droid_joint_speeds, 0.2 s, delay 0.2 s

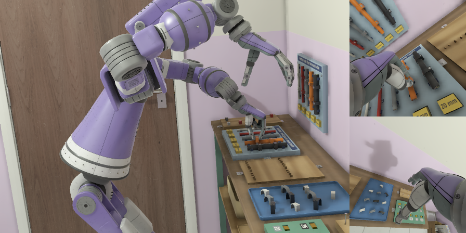R joints 41 112 9 110 96 -76 39, 423 -414 359, 0 0 -100, 96 -29 0, 96, tips 15 -12 123, 21 106 124, 4 106 125, -13 107 122. L joints 95 51 -88 122 36 -75 78, 486 140 36, 0 0 -100, -100 1 0, 0, tips 15 -36 124, 16 -59 125, 7 -44 65, -10 -42 57. Torso joints 443. Base. Camera 154 -1756 626, 1 97 -25, 100 -3 -8

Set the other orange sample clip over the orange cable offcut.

[0.00, 0.00, 0.00, 0.00, 0.00, 0.00, 0.00, 0.00, 0.000, 0.000, 0.000, 0.000, 0.000, 0.000, 0.000, 0.000, 0.000, 0.000, 0.000, 0.000, -0.01, 0.00, 0.00, 0.00, -0.01, 0.00, 0.01, 1.00, 0.000, 0.000, 0.000, 0.000, 0.000, 0.000, 0.000, 0.000, 0.000, 0.000, 0.000, 0.000, 0.000, 0.000, 0.000, 0.00]
